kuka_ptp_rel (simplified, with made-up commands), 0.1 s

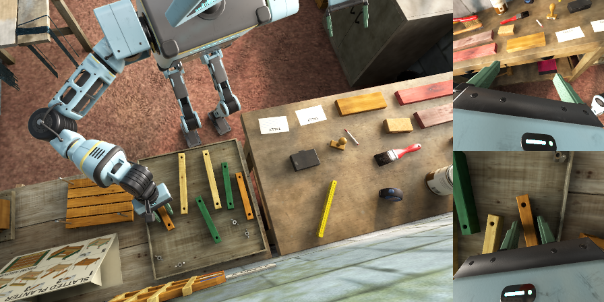R joints 90 67 -62 108 -117 69 35, 565 -374 29, 43 4 -90, 9 -100 0, 37. L joints -6 29 91 137 97 -88 133, 255 520 183, 81 -11 -58, -39 -84 -39, 110. Torso joints 313. Base. Camera 730 -250 964, -28 17 -94, 44 90 3

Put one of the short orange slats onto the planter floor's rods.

R: GRIP(0.0)
